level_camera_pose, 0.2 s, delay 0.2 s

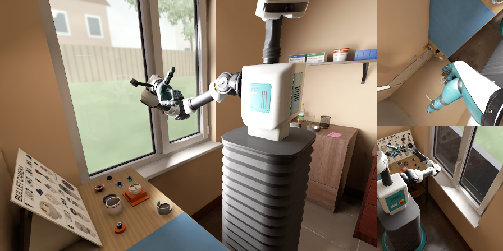R -49 40 596, 50 -46 -73, 7 87 -49, 72, tips 15 -12 123, 15 106 124, 6 44 75, -10 40 66, -22 39 60. Base. Camera 520, -1 28 96, 100 5 0
R488510399550454427507587451072t500500500i500500500m500500500r500500500l500500500 B500500500

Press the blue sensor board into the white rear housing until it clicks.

R467523397509424436526564428072l500501501
